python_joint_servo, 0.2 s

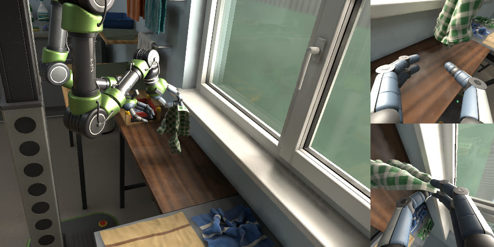R joints -37 -10 128 -11 -107 43, 453 -67 306, 81 -14 -58, 57 -10 82, 0, tips 0 -2 144, 12 5 146, -12 3 147. L joints 21 -21 95 66 -101 -4, 383 110 149, 64 -63 -44, -70 -72 0, 50, tips 0 34 146, 12 -33 146, -12 -33 147. Torso joints 779. Base. Camera -32 -1077 822, 41 78 -48, 91 -41 10
right.servo_j([-0.651, -0.176, 2.236, -0.196, -1.874, 0.746])
right.gripper.move(0.000)
right.move_thumb(0.000, -0.002, 0.144)
right.move_index(0.012, 0.005, 0.146)
right.move_middle(-0.012, 0.003, 0.147)
left.servo_j([0.365, -0.359, 1.654, 1.150, -1.763, -0.068])
left.gripper.move(0.050)
left.move_thumb(0.000, 0.034, 0.146)
left.move_index(0.012, -0.033, 0.146)
left.move_middle(-0.012, -0.033, 0.147)
torso.move(0.779)
base.move(0.000, 0.000, 0.000)

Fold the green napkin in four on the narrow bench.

right.servo_j([-0.652, -0.176, 2.236, -0.196, -1.874, 0.747])
right.move_thumb(0.000, 0.027, 0.124)
right.move_index(0.012, -0.020, 0.132)
right.move_middle(-0.012, -0.024, 0.131)
left.gripper.move(0.049)
